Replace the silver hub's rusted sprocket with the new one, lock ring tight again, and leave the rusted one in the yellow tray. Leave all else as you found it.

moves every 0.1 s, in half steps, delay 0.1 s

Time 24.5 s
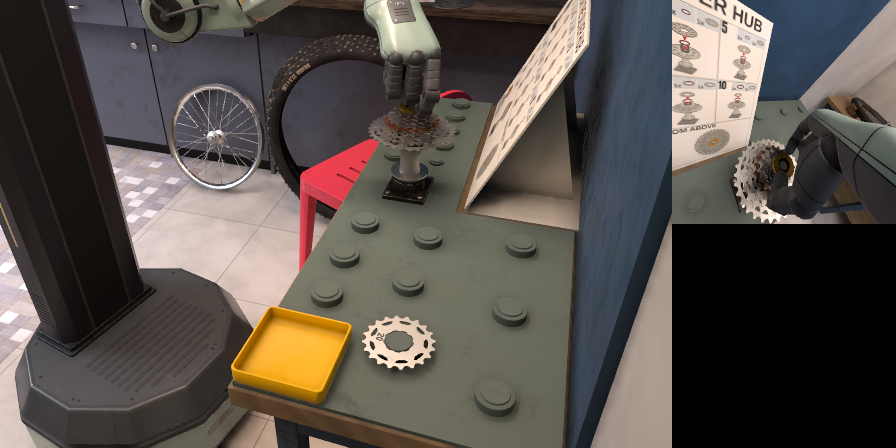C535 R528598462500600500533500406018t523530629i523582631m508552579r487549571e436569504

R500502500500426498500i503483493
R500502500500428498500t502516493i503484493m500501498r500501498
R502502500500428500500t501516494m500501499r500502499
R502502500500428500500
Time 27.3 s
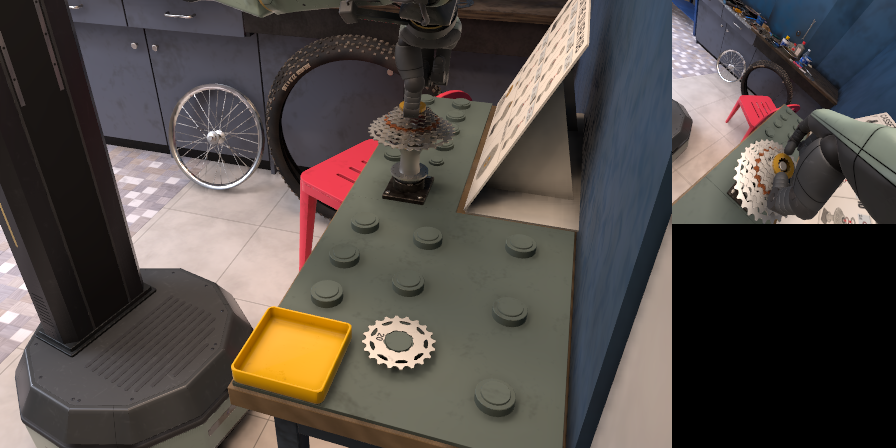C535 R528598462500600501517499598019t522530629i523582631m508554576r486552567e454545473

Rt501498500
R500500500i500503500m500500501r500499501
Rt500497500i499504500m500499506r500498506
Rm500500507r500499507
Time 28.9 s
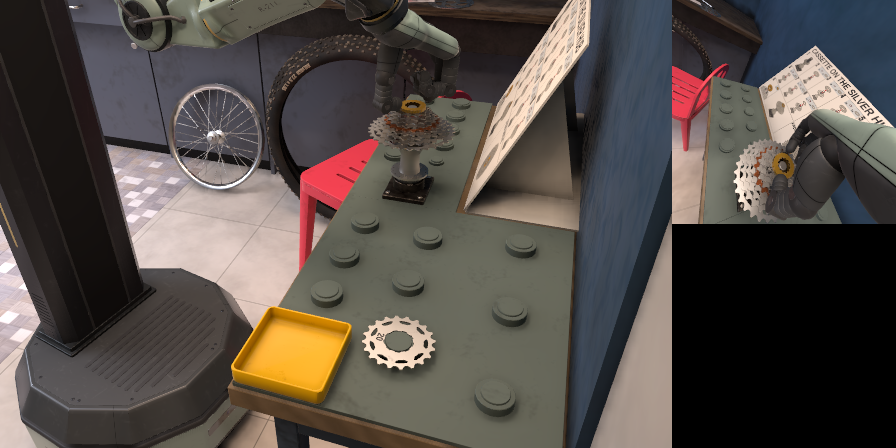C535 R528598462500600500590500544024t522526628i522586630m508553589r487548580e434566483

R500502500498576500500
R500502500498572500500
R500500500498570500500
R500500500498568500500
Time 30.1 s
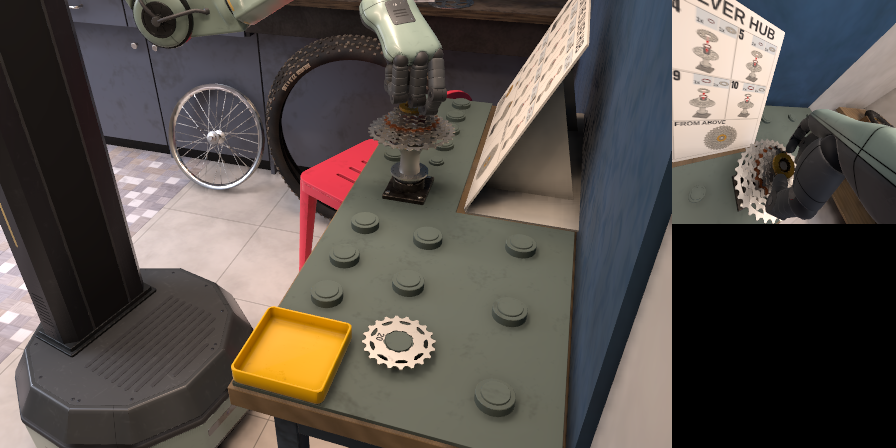C535 R528598462501600501532501405024t522526628i522586630m508553589r487548580e432571503

R500500502500580502500
R500500502500580504500
R500498500500558504500
R500498500500526504500
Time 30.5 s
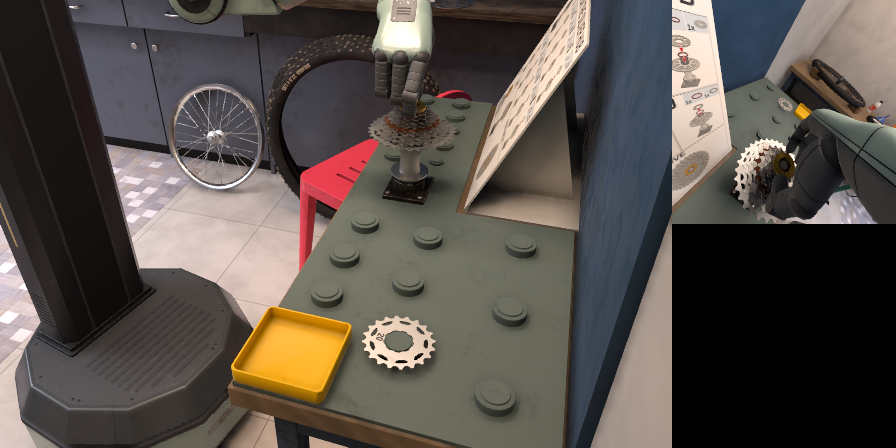C535 R528598462501600500474500404024t522526628i522586630m508553589r487548580e446562504

hold
R500498502
hold
Rt500504500i501496500
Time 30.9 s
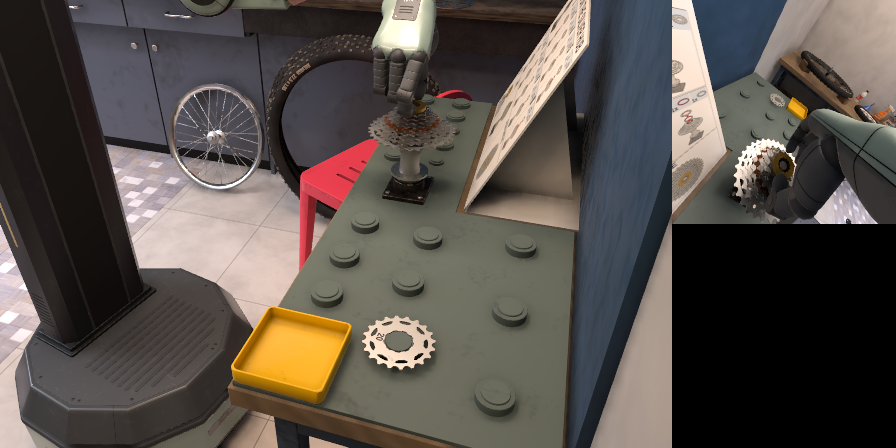C535 R528598462500600500468500405024t522526628i522586630m508553589r487548580e450559504

Rt500505500i501495500
hold
Ri500496500
Rt500498500i500499500
Rt500506498i501491497m500500498r500500498
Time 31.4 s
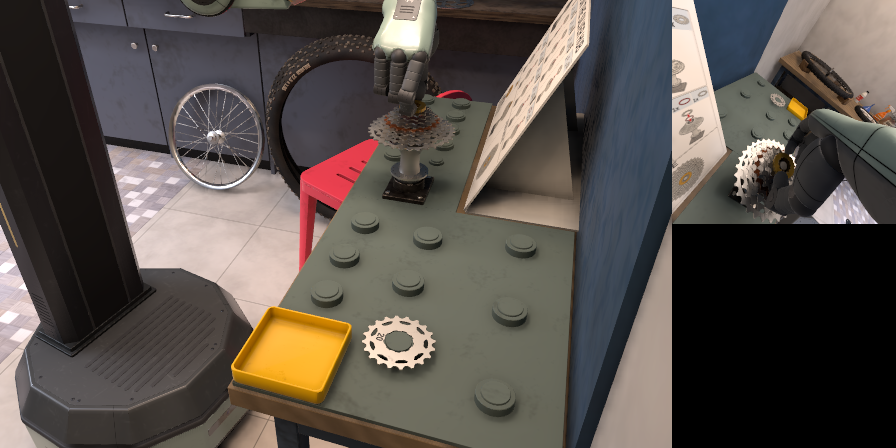C535 R528598462500600500468500405019t522530629i523582631m508553589r487548580e450559504

Rt501515495i503484493m500500496r500500496
Rt502520492i504480490
Rm500500496r500500496
Rt501521492i503478490m500500496r500500497
R500500500500478500500t501520492m500500496r500500497
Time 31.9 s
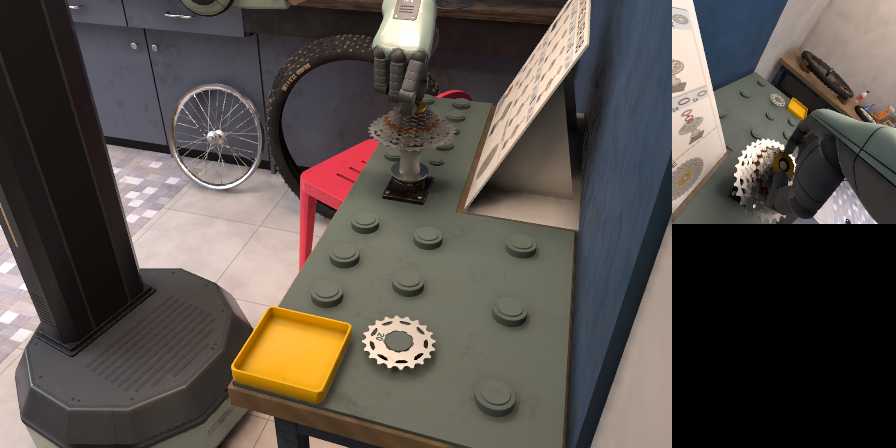C535 R527598462500600500468500405018t523530629i524582631m508553585r487548575e450559504

R500502500500444500500i503479490m500500496r500500497
R500502500500424500500t501518493i504480491m500500496r500501497
R500502500500420500500t501517493i504481491r500501497
R500502500500420498500i503482492m500500497r500501497
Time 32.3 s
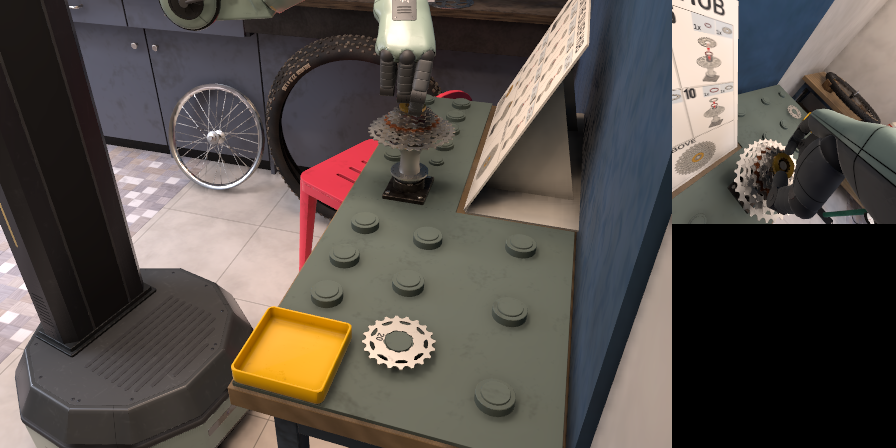C535 R528597462499600500503500400018t523531629i523582631m508553580r487549571e442566504

R502502500500422498500t500515494i502483492m500501497
R502502500500426498500r499501498
R500502500500426498500t500514494i503484493r499502499
R500502500500426498500
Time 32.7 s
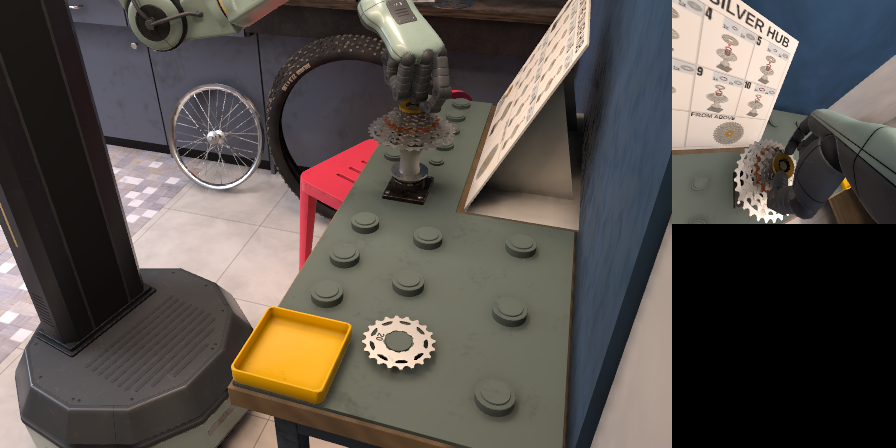C535 R528597462500600501565501424018t523530629i523582631m508554576r486550568e427574501

R500502500500430500500
R500502500500430500500i503485493
R500502500500430498500t501514495
R500502500500430498500
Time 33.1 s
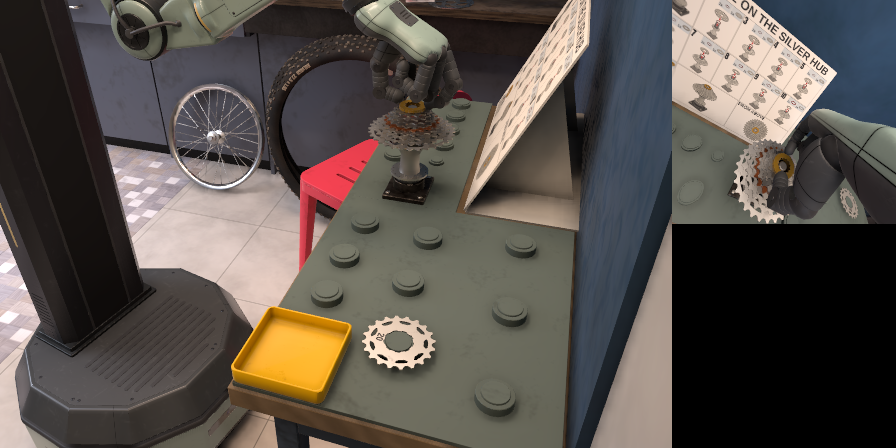C535 R528597462499600500593501463018t523530629i523582631m508554576r486551568e425574497

R502502500500430500500
R502502500500428500500
R502502502502426500500
R502502502502424500500
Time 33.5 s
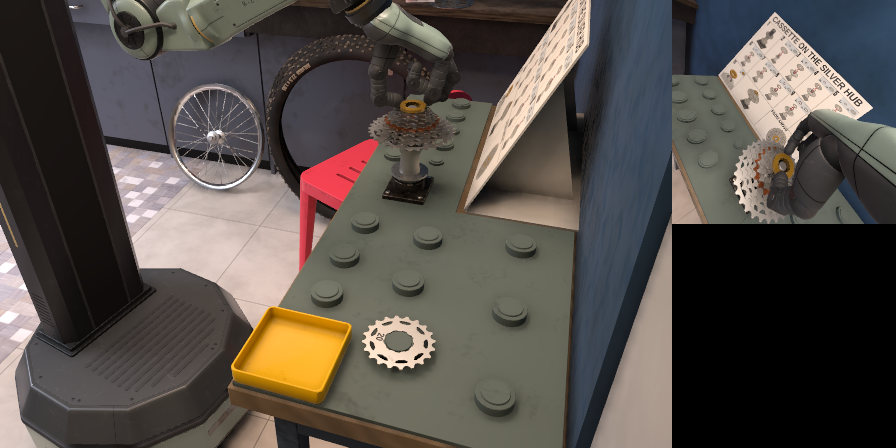C535 R528597462500600499598500518018t523530629i523582631m508554576r486551568e428571489

R502502502500422500500
R500502502500420500500
R500502502500420502500
R502502502500424502500
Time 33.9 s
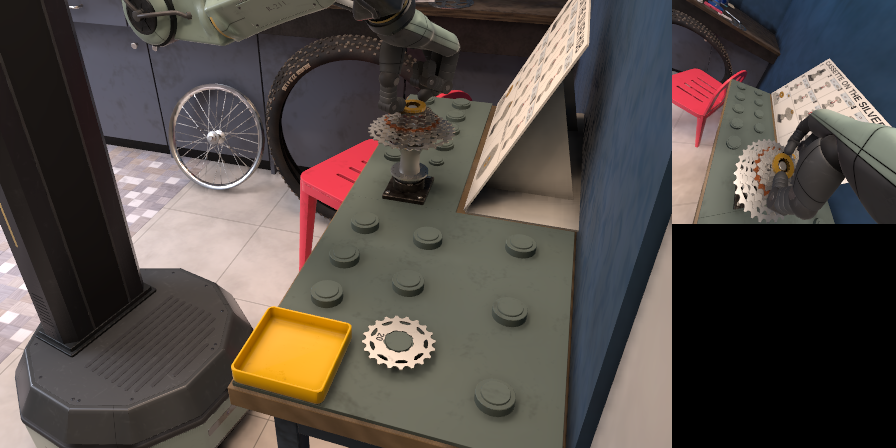C535 R528597462501600500571500571018t523530629i523582631m508554576r486551568e439562480

R500502502502428500500
R500500502502438500500
R500500502500464500500
hold
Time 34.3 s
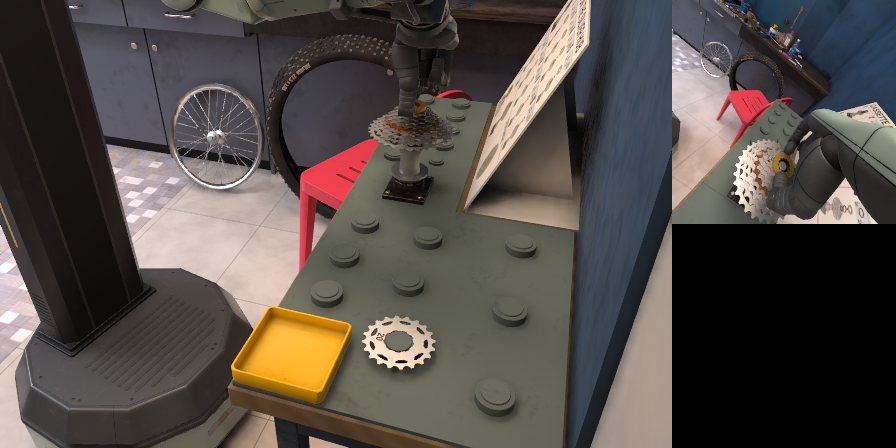C535 R528597462500600501523499597019t523530629i523582631m508554576r486551568e452547474

hold
R500498500500500500500
hold
hold
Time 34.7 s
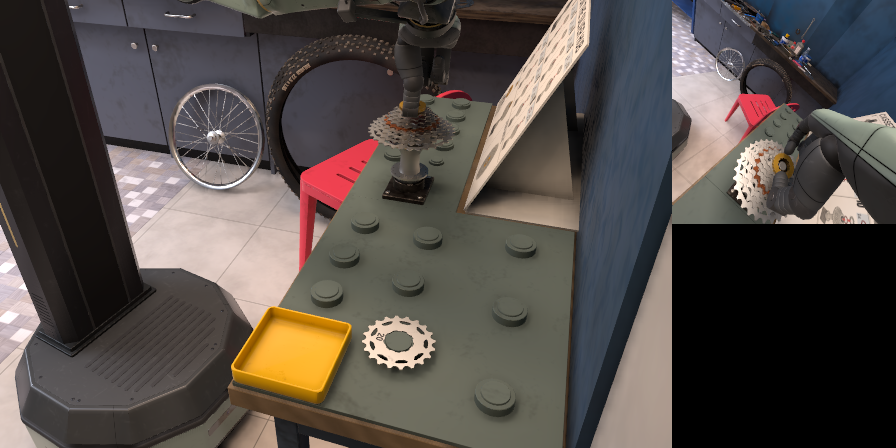C535 R528597462500600501518499598019t523530629i523582631m508554576r486551568e453546473

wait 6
Rt500509497i501490496
Rt500502499i500498499
Rt500499500i500501500
R500500500
Rt500498500i500502500
Rt500497500i500504500m500499503r500499503
Ri499504500m500500507r500499506
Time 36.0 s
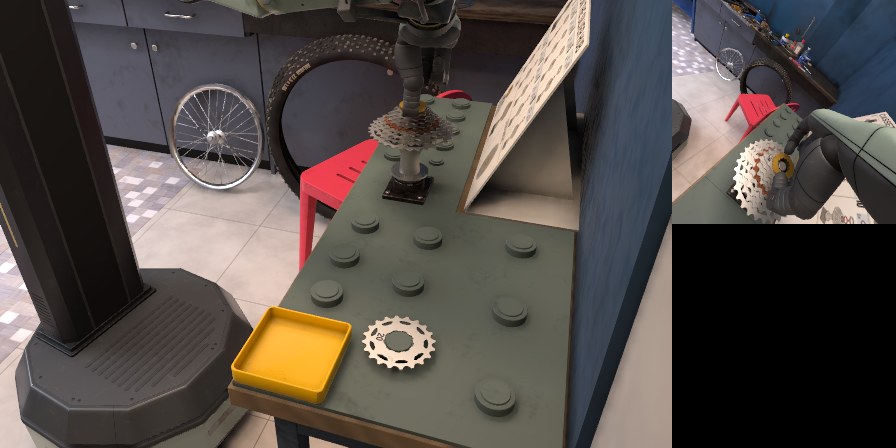C535 R528597462500600500518500598020t523529629i523583631m508554576r486551568e453546473

Ri499502499m500500507r500499506
R500500500500508500500m500500507r500499507
R500500500500534500500m500499506r500499506
R498502500500558502500m500499506r501498505
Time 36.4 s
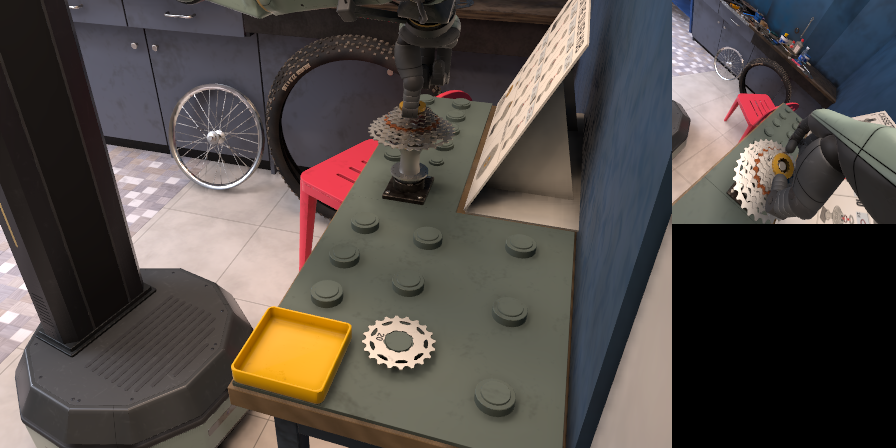C535 R528597462500600500521500598024t523526629i522586631m508553584r486550575e452547473

R498502500500566500500
R500500500500572498500
R500502500500578500500
R498502500500580500500
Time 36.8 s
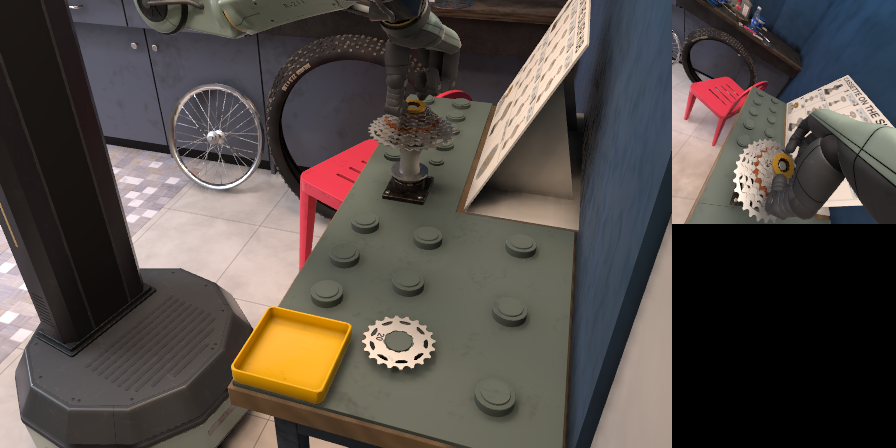C535 R528597462500600500565500576023t523526629i522586630m508552589r487548580e441559479

R498500502500578500500
R498500502500578500500
R500502500498576500500
R500502500498572500500t499500500
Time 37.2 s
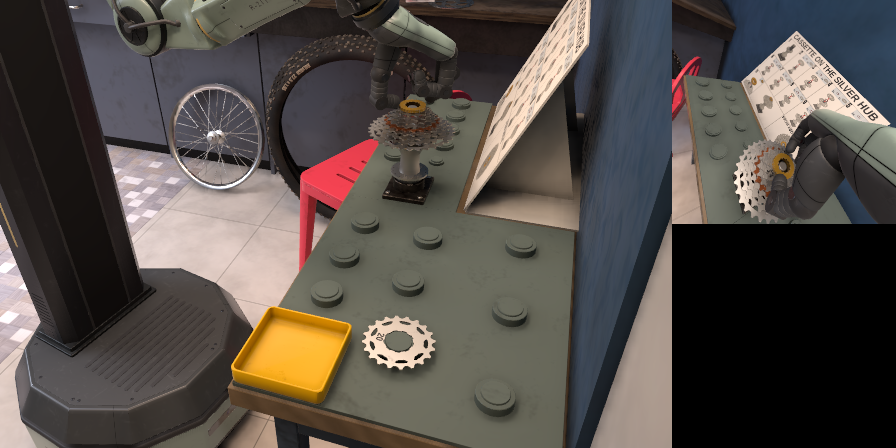C535 R528597462499600501597500524023t523526629i522586630m508552589r487548580e429570488

R500500500498570500500
R500500500498570500500
R500502502498570500500
R500502502498570500500
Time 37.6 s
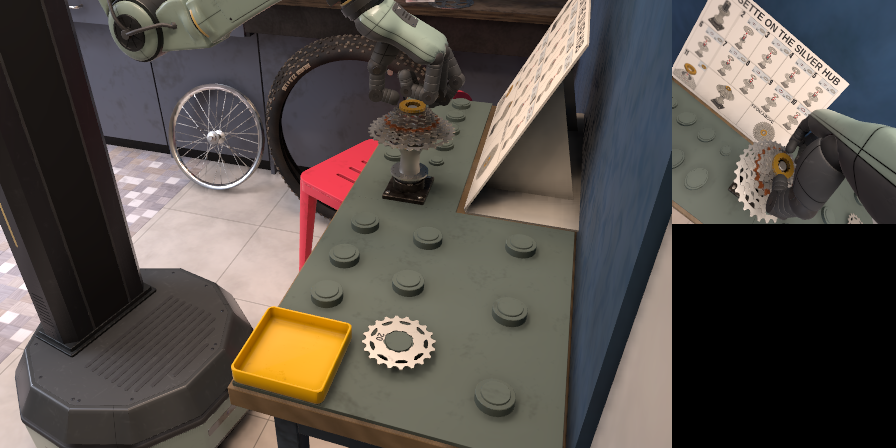C535 R528597462500600501595500469023t522526629i522586630m508552589r487548580e425574496

R500502500498570502500
R500502500498570502500
R500502502498572502500
R500500502498574504500
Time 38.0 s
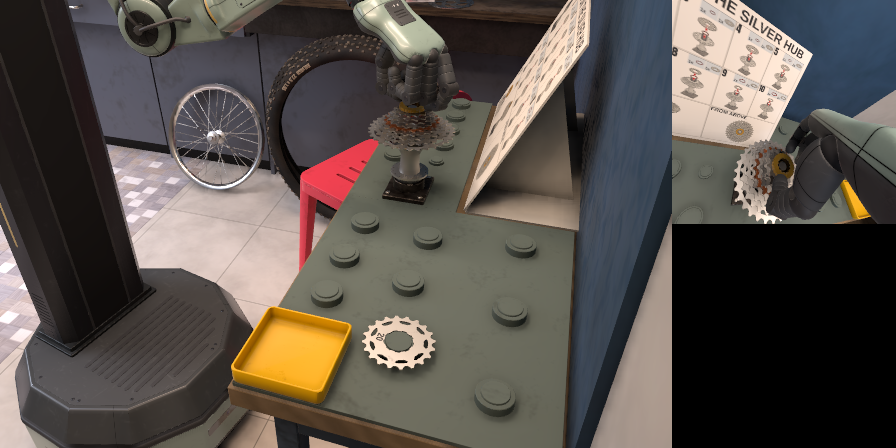C535 R528598462501600501565500424023t522526629i522586630m508552589r487548580e427574502

R502500502500576504500
R502500502500578502500
R500500500500580504500
R500500502500582504500
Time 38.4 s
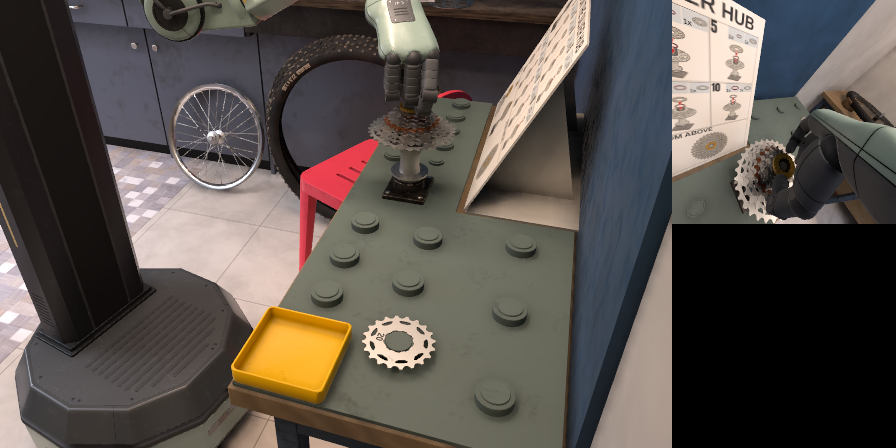C535 R528598462502600501512501401023t522526629i522586630m508552589r487548580e438568504

R500498502500562504500
R500498502500528504500
hold
hold
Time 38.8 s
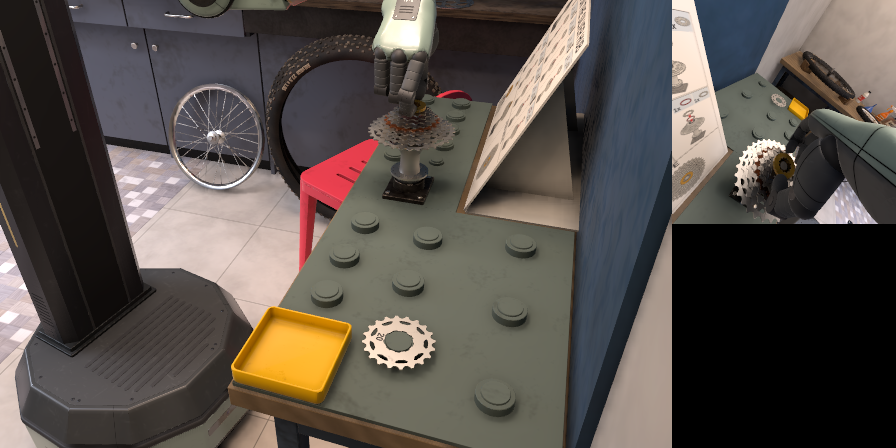C535 R528598462500600500468500405023t522526629i522586630m508552589r487548580e450559504

hold
R500500500t500504500i500497500
Rt500505500i500495500
hold
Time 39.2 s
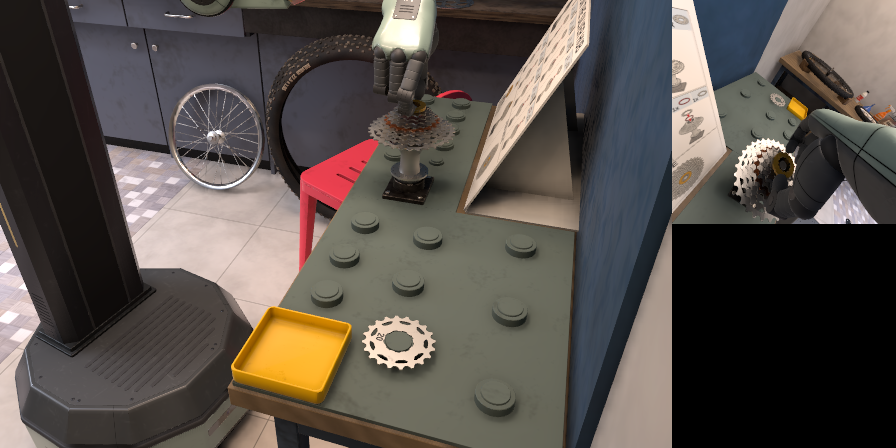C535 R528598462500600500468500405023t522527629i522585630m508552589r487548580e450559504

Rt500503500i500496500
R500500500t501501499i501496499
Rt501510496i502489495m500500497r500501497
Rt502518492i504481491m500500496r500500496
Rt502520492i504480490
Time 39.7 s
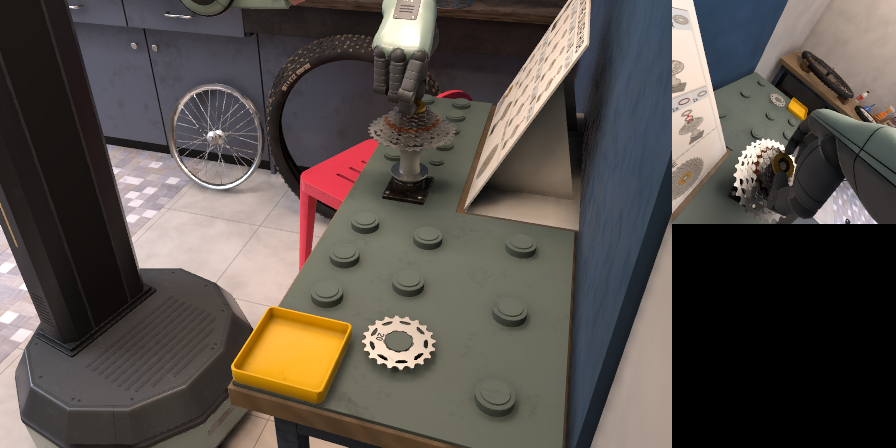C535 R527597462500600500468500405018t522530629i523582631m508552589r487548579e450559504

R502500500500482500500t502521491i504479490m500500496r500500497
R502500500500448500500m500500496r500500497
R502500500500426498500t502520492i503480491m500500496r500500497
R502500500500420498500t502519492m500500496r500500497
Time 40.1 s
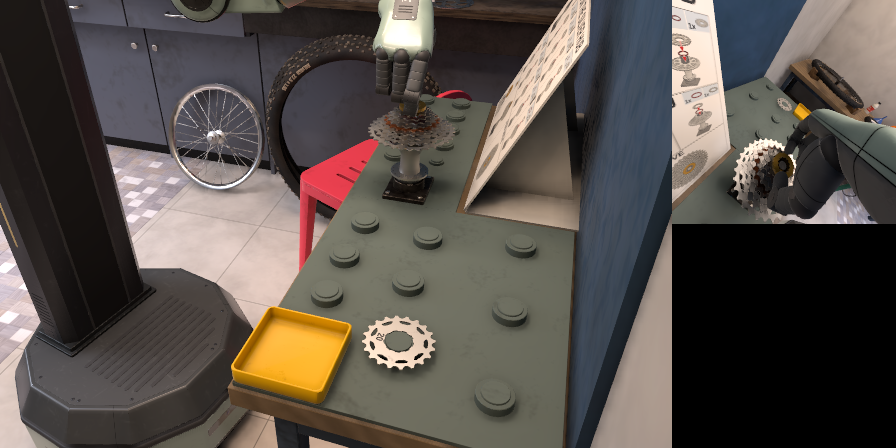C535 R527597462499600501486500401018t522530629i524582631m508552583r487548574e446563504

R502500500500420500500m500500496r500501497
R502500500498422500500t502518492i503481491r500501497
R502502500500424498500t501517493i502482492m500501497r500501497
R502502500500426498500
